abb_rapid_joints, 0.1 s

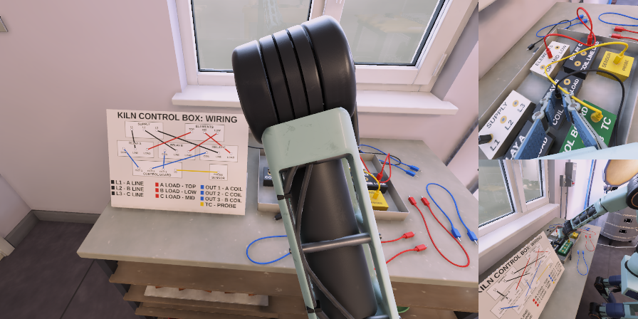R joints -37 33 -36 112 -45 22 97, 599 -82 64, 44 -50 -75, -74 -67 0, 17. Torso joints 241. Base. Camera 5 142 588, 77 6 -63, 8 -100 0
MoveAbsJ [-36.6,32.5,-36.3,112.4,-45.4,22.0,96.7], vmax, fine, tool0;
g_MoveTo 16.9;
Set_torso [241.0];
Set_base [0.0,0.0,0.0];

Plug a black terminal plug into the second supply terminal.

MoveAbsJ [-37.6,31.5,-36.6,113.0,-45.5,22.8,96.8], vmax, fine, tool0;
Set_base [-0.1,-0.2,0.0];
